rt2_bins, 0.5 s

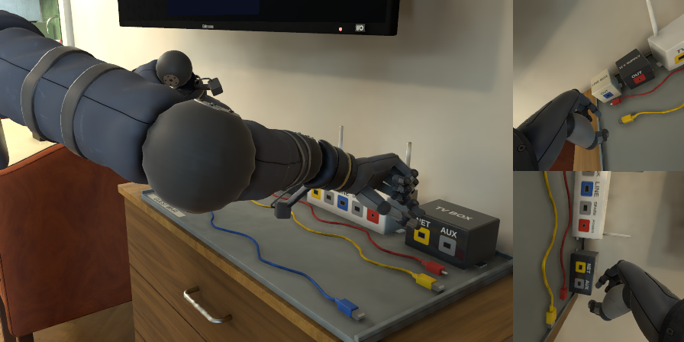R 620 -450 953, 45 -71 -54, 88 45 13, 15, tips 15 26 124, 15 67 125, 6 44 75, -10 40 67, -21 39 59. L 598 61 962, 6 6 -100, -98 -17 -7, 15, tips 15 -26 124, 15 -68 125, 6 -43 74, -10 -40 66, -21 -39 60. Base. Camera -27 -876 1247, 59 75 -29, 79 -61 0

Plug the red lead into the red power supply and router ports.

0 132 116 112 140 137 92 214 128 128 128 128 128 128 128 128 128 128 128 128 128 128 128 138 110 107 197 137 111 216 128 128 128 128 128 128 128 128 128 128 128 128 128 128 128 128 128 128
